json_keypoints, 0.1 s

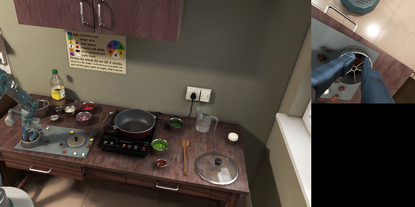R 562 -66 72, 4 25 -97, 16 95 25, 22. Base. Camera -802 -441 1142, 81 -24 -54, -25 -97 5
{"arm": {"points": [556.8, -95.2, 188.6, 558.7, -85.4, 67.3, 565.4, -45.7, 77.7]}, "base": [0.0, 0.0, 0.000]}

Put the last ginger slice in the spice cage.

{"arm": {"points": [560.3, -105.8, 196.4, 561.9, -96.1, 75.0, 568.7, -56.4, 85.4]}}
